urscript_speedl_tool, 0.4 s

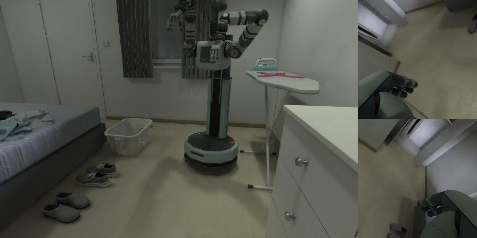R -16 -137 1337, 0 100 0, -60 0 -80, 81, tips 13 -10 103, 18 89 104, 3 90 105, -11 90 102. L 224 45 1304, 8 99 15, 53 -17 83, 81, tips 13 10 103, 18 -89 104, 3 -89 105, -11 -90 102. Base. Camera 1066, 0 32 95, 100 0 0

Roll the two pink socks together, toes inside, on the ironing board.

speedl(in_tool([0.001, 0.000, 0.000, 0.00, 0.00, 0.00]), a=5) # right
rq_move(0) # right
set_thumb([0.000, 0.000, 0.000]) # right
set_index([0.000, 0.000, 0.000]) # right
set_middle([0.000, 0.000, 0.000]) # right
set_ring([0.000, 0.000, 0.000]) # right
speedl(in_tool([0.000, 0.000, 0.000, 0.00, 0.00, 0.00]), a=5) # left
rq_move(0) # left
set_thumb([0.000, 0.000, 0.000]) # left
set_index([0.000, 0.000, 0.000]) # left
set_middle([0.000, 0.000, 0.000]) # left
set_ring([0.000, 0.000, 0.000]) # left
set_base([0.029, 0.132, 0.228])
